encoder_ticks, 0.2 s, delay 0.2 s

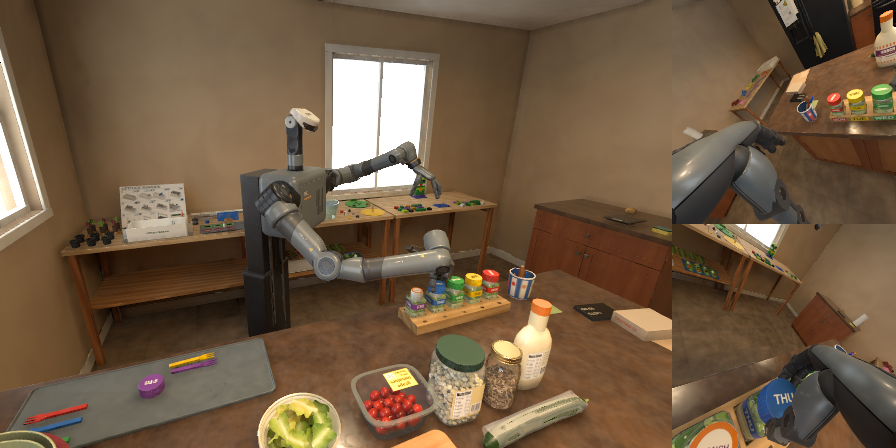R joints 46 15 -9 61 -125 84 121, 636 -37 131, 0 0 -100, 27 96 0, 49, tips 16 12 123, 26 78 125, 6 78 124, -13 42 57. L joints 4 86 19 124 79 -79 34, 514 383 358, 0 -1 -100, -100 0 0, 96, tips 17 13 122, 29 -106 123, 6 -107 125, -18 -107 121. Torso joints 782. Base. Camera 683 -1133 701, -35 88 -32, 93 38 1
2566,2223,1942,2746,623,3000,3428,49,16,12,123,26,78,125,6,78,124,-13,42,57,2091,3025,2260,3454,2941,1144,2434,96,17,13,122,29,-106,123,6,-107,125,-18,-107,121,782,0,0,2048

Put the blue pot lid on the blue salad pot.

2463,2224,1928,2959,421,2916,3869,35,18,29,122,25,70,124,6,69,123,-13,41,57,2092,3026,2259,3453,2941,1144,2434,96,17,13,122,29,-106,123,6,-107,125,-18,-107,121,782,0,0,2048
